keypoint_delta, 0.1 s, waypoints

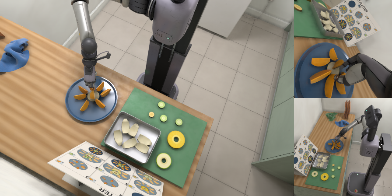R -182 928 500, 0 100 0, -6 0 -100, 12, tips 13 22 104, 13 56 106, 6 37 63, -8 34 56. Base. Camera 1016, 9 90 42, 100 -10 0

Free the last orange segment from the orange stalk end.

R499506490502500500502500500t500500500m500500500r500500499 B500501500
